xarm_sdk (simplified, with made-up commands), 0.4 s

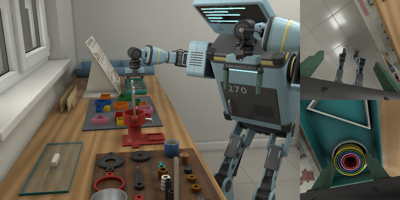R 124 -691 882, 1 0 -100, -70 71 -1, 65. L 421 99 1051, 0 0 -100, 0 -100 0, 110. Base. Camera 1476 542 1328, -74 -61 -28, -63 77 -2
right.set_servo_cartesian([123.6, -690.8, 881.9, -179.5, 0.3, -135.2])
right.set_gripper_position(499)
left.set_servo_cartesian([420.9, 99.0, 1050.8, 179.9, 0.0, 0.1])
left.set_gripper_position(850)
base.move(0.0, 0.0, 0.0)

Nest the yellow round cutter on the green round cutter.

right.set_servo_cartesian([123.7, -690.8, 887.7, -180.0, 0.1, -135.2])
right.set_gripper_position(615)
left.set_servo_cartesian([420.9, 98.9, 1050.8, 180.0, 0.0, 0.1])
base.move(0.1, -0.1, 0.0)
